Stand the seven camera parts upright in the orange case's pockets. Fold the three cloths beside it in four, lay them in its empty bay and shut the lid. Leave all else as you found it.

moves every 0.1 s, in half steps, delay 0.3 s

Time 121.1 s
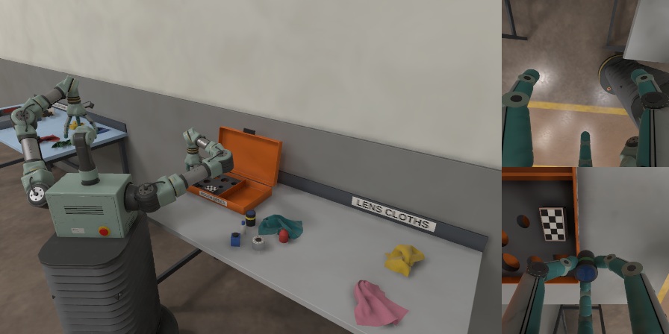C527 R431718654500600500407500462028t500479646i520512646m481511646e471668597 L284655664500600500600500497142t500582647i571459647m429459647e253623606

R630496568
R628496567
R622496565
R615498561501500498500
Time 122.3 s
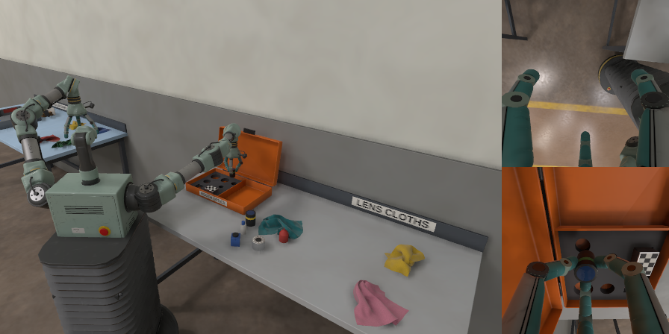C527 R479722681500600500407499462028t500479646i520512646m481511646e457670614 L284655664500600500600500497142t500582647i571459647m429459647e253623606

R495520496
hold
hold
hold
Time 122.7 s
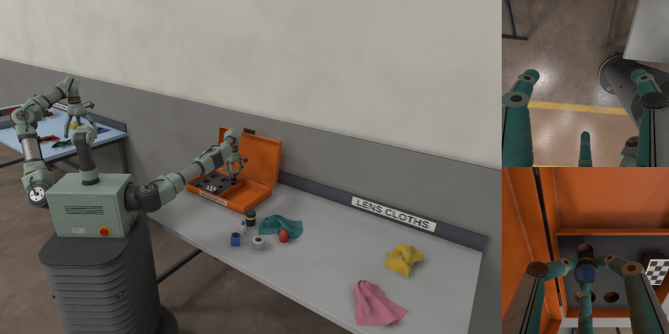C527 R480728681500600500407500462028t500479646i520512646m481511646e458673614 L284655664500600500600500497142t500582647i571459647m429459647e253623606

hold
hold
hold
R497496495
R495496493
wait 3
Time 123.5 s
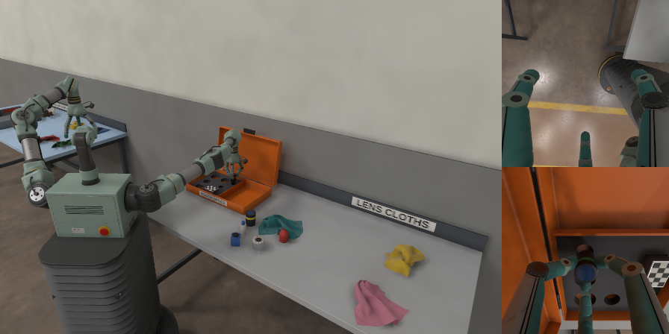C527 R480729681500600500407500462028t500479646i520512646m481511646e458673613 L284655664500600500600500497142t500582647i571459647m429459647e253623606

hold
R498500496
R500502497
R502506497i483488491
R502508497
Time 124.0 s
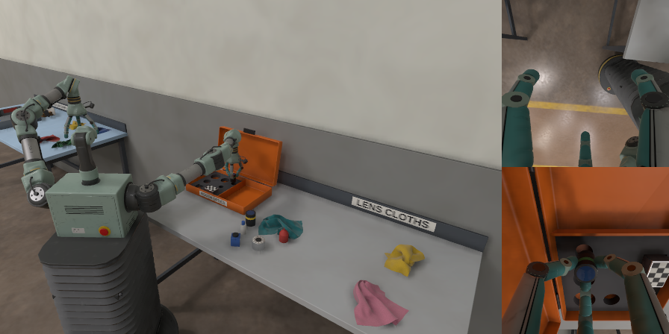C527 R480729681500600500407500462028t500479646i520512646m481511646e459673613 L284655664500600500600500497142t500582647i571459647m429459647e253623606

R501512498
R500516497
R498520496
R497520495
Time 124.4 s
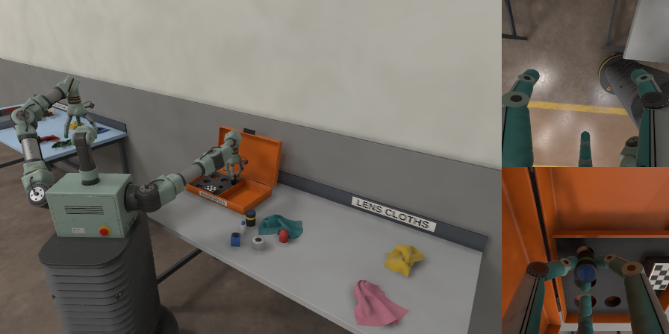C527 R480731681500600500407500462028t500479646i520512646m481511646e458674613 L284655664500600500600500497142t500582647i571459647m429459647e253623606

R497520495
R498518496
R498518496
R498516496
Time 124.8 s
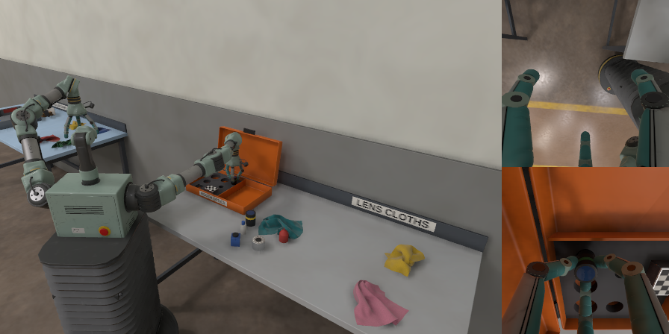C527 R481734681500600500407500462028t500479646i520512646m481511646e459676613 L284655664500600500600500497142t500582647i571459647m429459647e253623606

R495510496
R495504496
hold
hold
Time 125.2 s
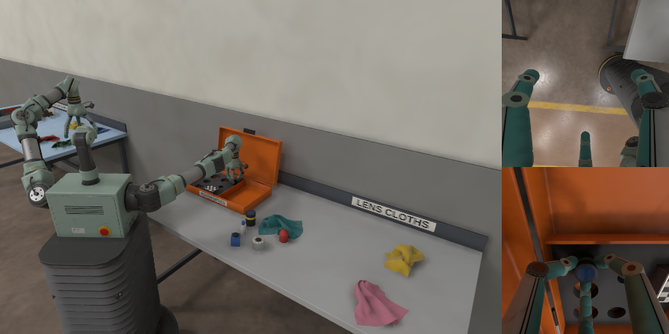C527 R481738681500600500407500462028t500479646i520512646m481511646e459678613 L284655664500600500600500497142t500582647i571459647m429459647e253623606

hold
Rt500508497i491494496m509494496
Rt500499500i499500500m501500500
Rt500498500i501501500m499501500
Rt500497500i502501500m498501500
Rt500497500i503502500m497502500
R498498496t500493500i506503500m494503500
hold
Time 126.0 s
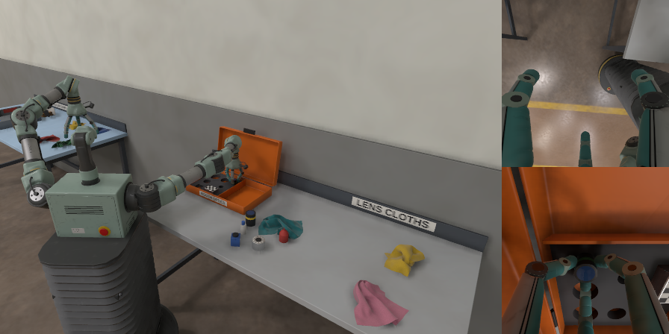C527 R480738681500600500407500462032t500476646i521513646m480512646e459678613 L284655664500600500600500497142t500582647i571459647m429459647e253623606

Ri503501500
hold
hold
hold
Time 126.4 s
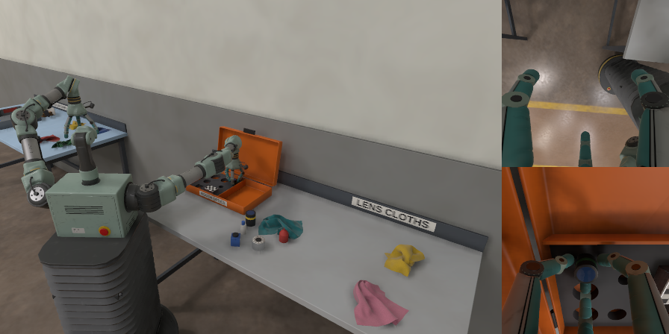C527 R480738681500600500407500462044t500470646i526515646m475515646e459678613 L284655664500600500600500497142t500582647i571459647m429459647e253623606

hold
R498486496
R498474496
R497450498
R495430496
R496414492
R495408483t500495500i504503500m495503500
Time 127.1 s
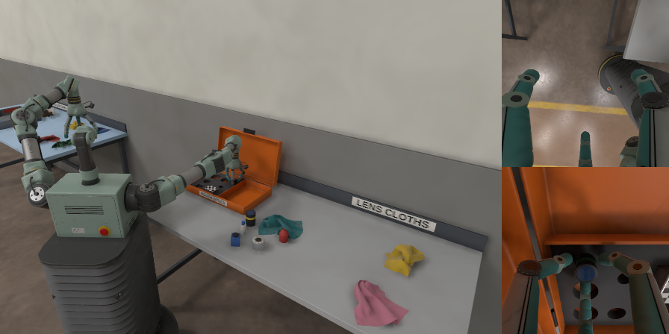C527 R481736681500600500407500462045t500469646i527515646m474515646e459677613 L284655664500600500600500497142t500582647i571459647m429459647e253623606

R498416458500508500500t500487500i511507500m488507500
R499426428500516500500t500486500i512507500m487507500
R502442394500524500500e586462389
R503452372500530500500
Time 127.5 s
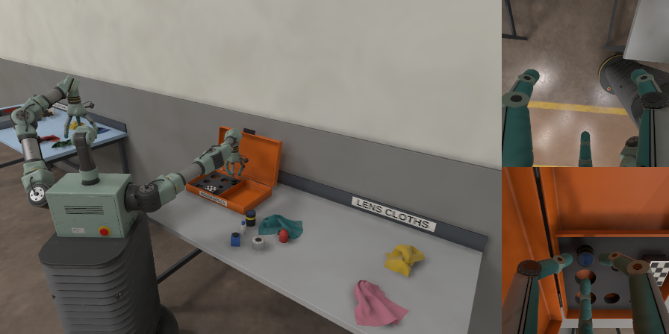C527 R481726681500600500407500462047t500468646i527515646m473515646e458671613 L284655664500600500600500497142t500582647i571459647m429459647e253623606

R502460356499532502500
R501464352499534502500
R503466352499534502500
R506468351499536502500
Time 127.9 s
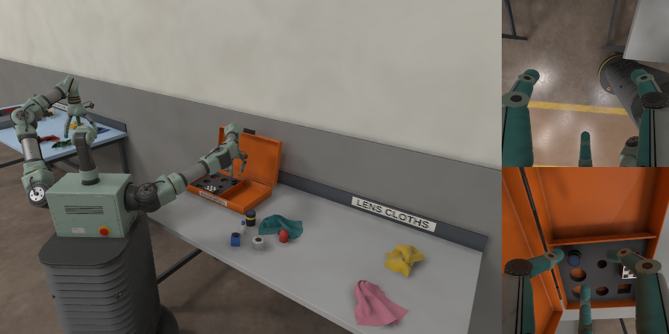C527 R481716668501600500404501472074t500455646i538522646m461522646e470665598 L284655664500600500600500497142t500582647i571459647m429459647e253623606

R510472349499536502500
R515476350499536502500
R519480349499538502500
R522486354497538500500
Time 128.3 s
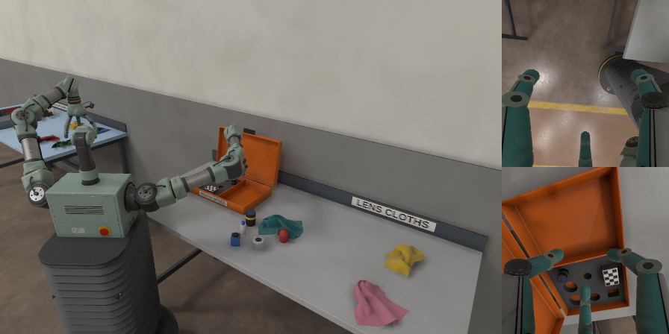C527 R482710645500600501400500490075t500455646i539522646m460522646e482666576 L284655664500600500600500497142t500582647i571459647m429459647e253623606

R519490380497532500500
R512496420499524502500
R505496458
hold
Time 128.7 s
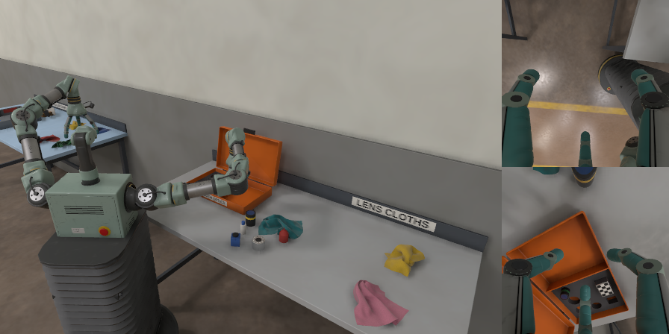C527 R486707622500600501401500510075t500455646i539522646m460522646e487675556 L284655663500600500600500497142t500582647i571459647m429459647e253623606

R499496492
hold
hold
hold
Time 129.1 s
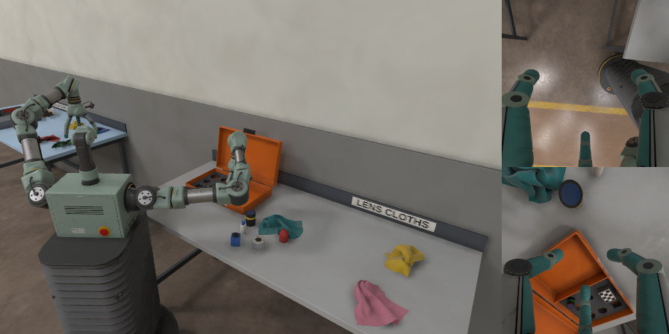C527 R487707612500600501402499520075t500455646i539522646m460522646e488682550 L284655664500600500600500497142t500582647i571459647m429459647e253623606

hold
hold
hold
R499494494
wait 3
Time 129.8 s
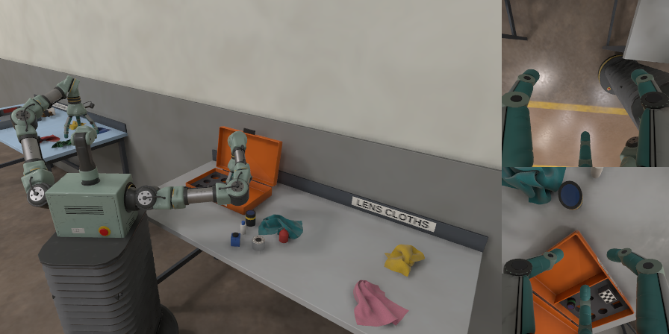C527 R487707612500600500402500521075t500455646i539522646m460522646e488682550 L284655664500600500600500497142t500582647i571459647m429459647e253623606

hold
hold
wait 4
R498492496 L497494498
R498482496e499484502 L497484498e505488504
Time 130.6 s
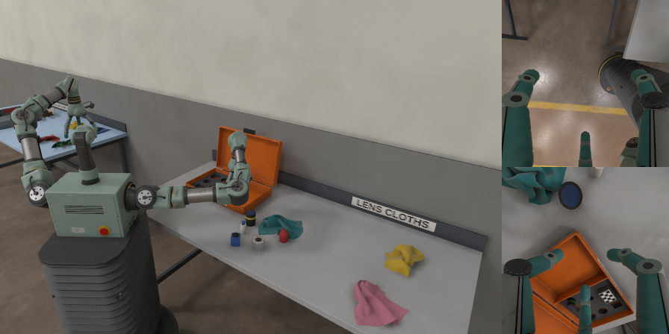C527 R487707612500600500402500521075t500455646i539522646m460522646e488681550 L284655664500600500600500497142t500582647i571459647m429459647e252623606

R498466496e499468502 L498468496e503472502
R499448494e499452502 L498450496e505454504
R499432494e500438503 L498436496e509442502
R498428493e499432502 L497432498e510438503
R498430493e499432502 L497432498e510438503
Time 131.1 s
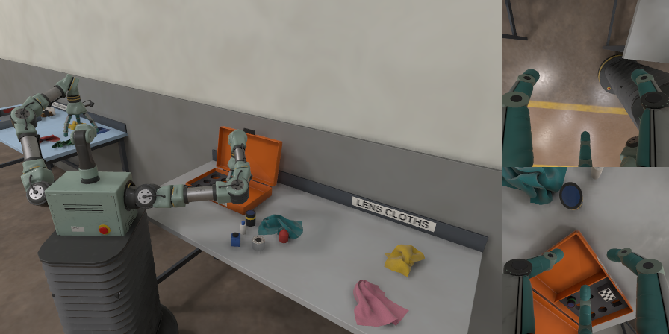C527 R487703612500600500402500520075t500455646i539522646m460522646e488678550 L284651664500600500600500497142t500582647i571459647m429459647e253619606

R498434493e499434502 L497434498e507440503
R499438494e499440502 L497438498e505442504
R499438494e500440503 L497440498e505444504
R498442493e499444502 L497444498e502446504
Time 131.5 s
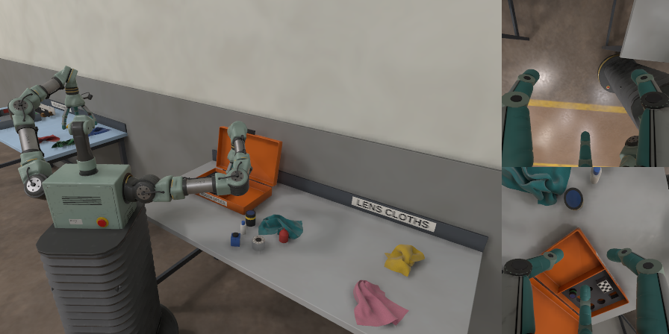C527 R487694612500600500402500520075t500455646i539522646m460522646e488670550 L284642663500600500600500497142t500582647i571459647m429459647e253612606

R498440493e499442502 L497442498e503444505
R498440493e499444502 L497444498e502444504
R498446493e500450500 L497450498e498448506
R498460493e500462500 L497464498e495460506
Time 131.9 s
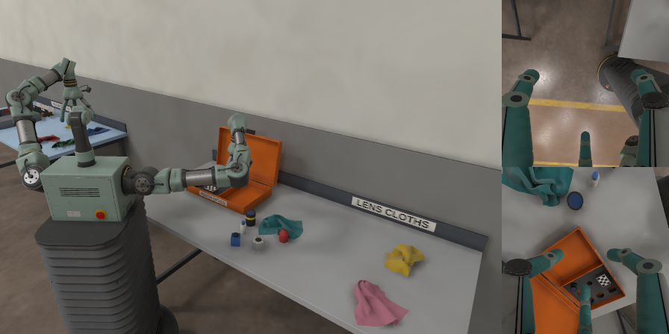C527 R487684612500600500402500520075t500455646i539522646m460522646e488658550 L284632664500600500600500497142t500582647i571459647m429459647e254600606

Le497478507
hold
hold
hold
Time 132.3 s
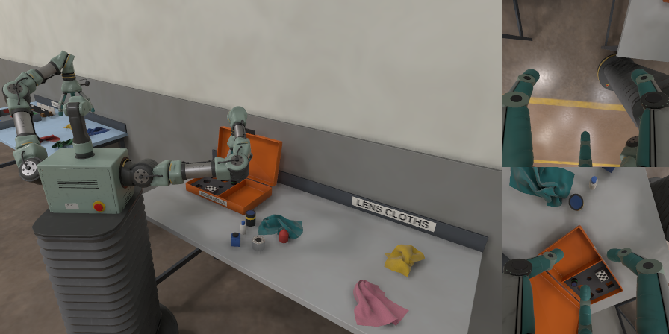C527 R487678612500600500402500520075t500455646i539522646m460522646e488653550 L284626664500600500600500497142t500582647i571459647m429459647e253594606

L498496496
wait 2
R499506494
R502518491
R506544489
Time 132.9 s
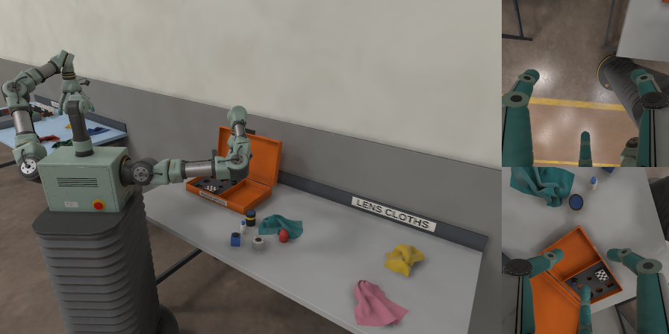C527 R487677612500600500402499520075t500455646i539522646m460522646e488652550 L284625664500600500600500497142t500582647i571459647m429459647e252593606

R511566483
R518592471e498574468
R522604456500502500500e494580449
R525596433500516500500e490580433
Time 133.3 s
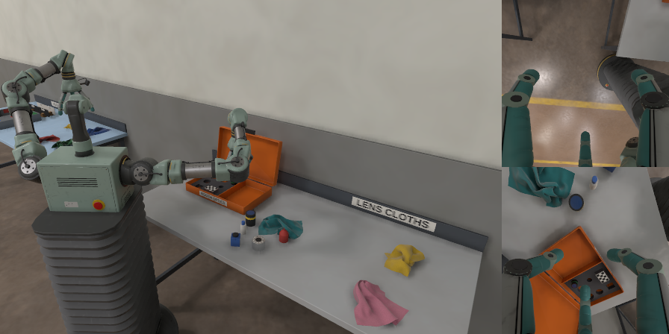C527 R488683612500600500402500520075t500455646i539522646m460522646e489656549 L284625664500600500600500497142t500582647i571459647m429459647e252593606

R526576413500530500500e487566418
R525550395500542500500e482548404
R525534379498548499500e478530390
R527522370498550499500e473516384
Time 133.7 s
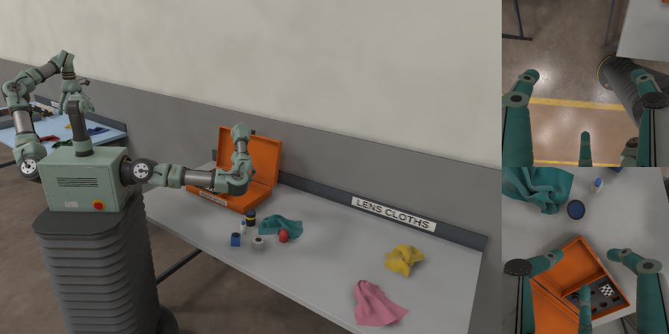C527 R492699604499600500404499526075t500455646i539522646m460522646e487669540 L284625664500600500600500497142t500582647i571459647m429459647e252593606

R528518366498550499500e467506379
R528516366498550499500e461498379
R528516366498552499500e456492383
R526518365498552499500e450488386
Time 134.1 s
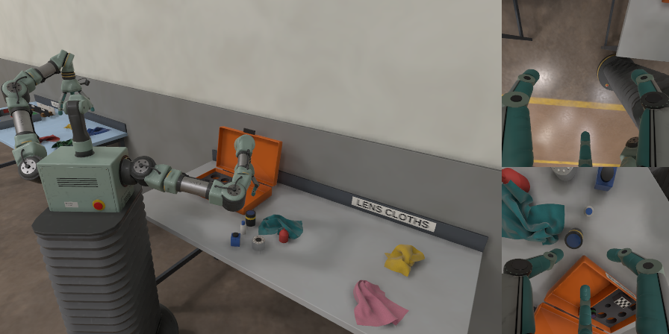C527 R497704585499600501413499550075t500455646i539522646m460522646e483674522 L284625663500600500600500497142t500582647i571459647m429459647e252593606

R525518369498550499500e448480392
R522516379498544499500e450480406
R520512395498538499500e454474420
R515508420500530500500e465480444
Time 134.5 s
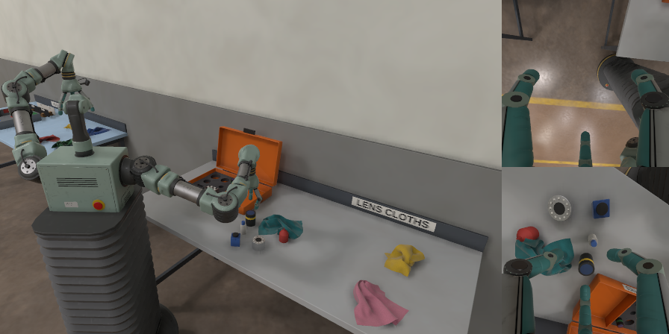C527 R501708564500600500431499572075t500455646i539522646m460522646e476672503 L284625663500600500600500497142t500582647i571459647m429459647e252593606

R511504445500522500500e474482459
R505500468
hold
hold
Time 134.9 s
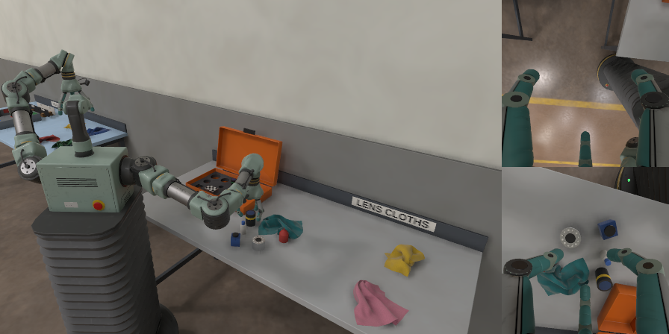C527 R504710550500600500445500583075t500455646i539522646m460522646e470669492 L284625663500600500600500497142t500582647i571459647m429459647e253593606

hold
hold
hold
R498498499
hold
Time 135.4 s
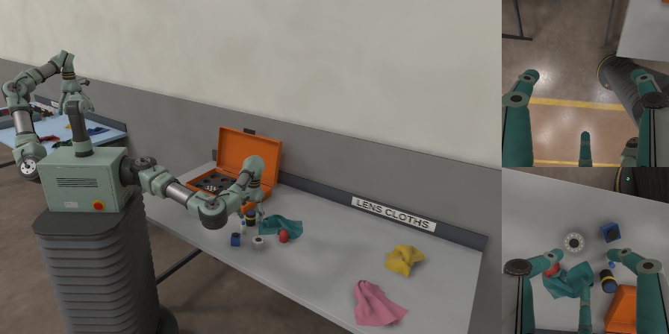C527 R505710549500600500447500585075t500455646i539522646m460522646e469668491 L284625663500600500600500497142t500582647i571459647m429459647e253593606

R499500502
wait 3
R497496498
hold
R498498496t500501500i499500500m501500500
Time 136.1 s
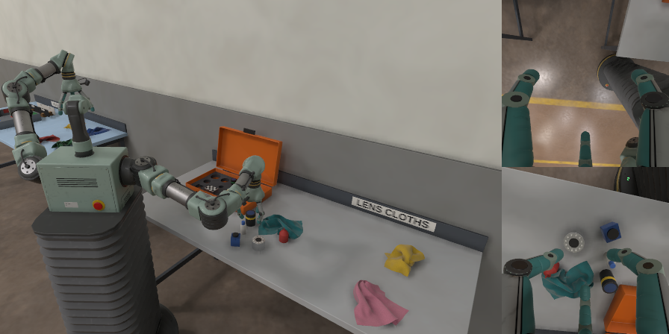C527 R505710549500600500447500585075t500455646i539522646m460522646e469669491 L284625663500600500600500497142t500582647i571459647m429459647e253593606

R501504496500498500500t500504500i495497500m505497500
R505516494500496500500t500501500i500500501m500500501e500498500
R510534490500490500500t500504500i495497500m505497500e495500493
R517552485501486498500t500499500i501501500m499501500e494510495
R525572482501480498500e493524497
R529582480501478498500e491534498
R526578480498480499500e493536502
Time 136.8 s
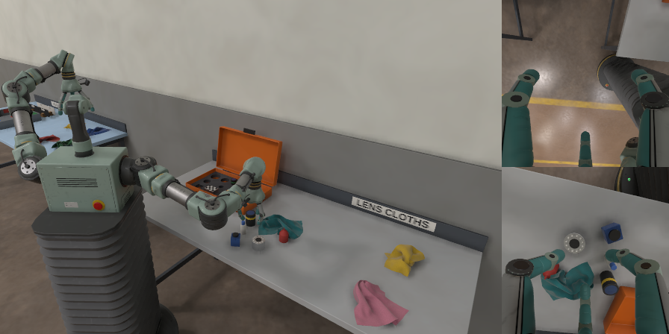C527 R505712548500600500445500584070t500457646i537521647m462521647e468668491 L284625663500600500600500497142t500582647i571459647m429459647e253593606

R518568484498484499500e495532503
R510556490e496520502
R505550494501494498500e497510500
R501544496
